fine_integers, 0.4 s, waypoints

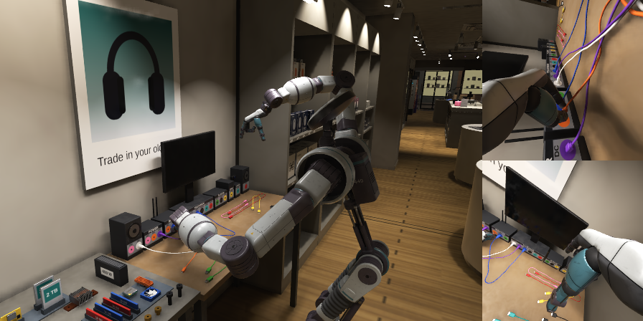R 585 -141 508, 0 0 -100, 100 0 0, 85, tips 21 -14 152, 22 129 153, 8 55 93. L 799 296 60, 76 -6 -65, -2 99 -12, 0, tips 18 -44 153, 24 -70 155, 9 -56 78. Base. Camera -321 1540 835, 49 -84 -24, -86 -50 1
58461,-14099,50824,22224,22198,-7,8541,2139,-1387,15182,2179,12939,15261,839,5450,9319,79894,29649,6025,-843,22808,-1279,0,1839,-4426,15286,2429,-7037,15490,896,-5594,7819,0,0,0

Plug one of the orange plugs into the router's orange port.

58408,-14087,50826,22226,22203,-1,8573,2124,-1353,15192,2172,12948,15256,842,5449,9307,79861,29757,6043,-840,22809,-1288,0,2135,-5123,15085,2535,-6258,15268,895,-5621,7844,-8,-2,-1
